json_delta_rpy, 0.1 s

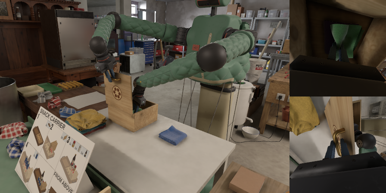R 785 -147 324, -38 -6 -92, -92 -12 38, 18. L 626 -137 79, 3 -22 -98, 9 -97 22, 10. Camera 1326 798 616, -60 -72 -35, -77 63 2

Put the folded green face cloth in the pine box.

{"left": {"position": {"x": -0.2, "y": 0.7, "z": -0.4}, "rotation": {"roll": 0.0, "pitch": 0.1, "yaw": 0.5}, "grip": 0.46}}
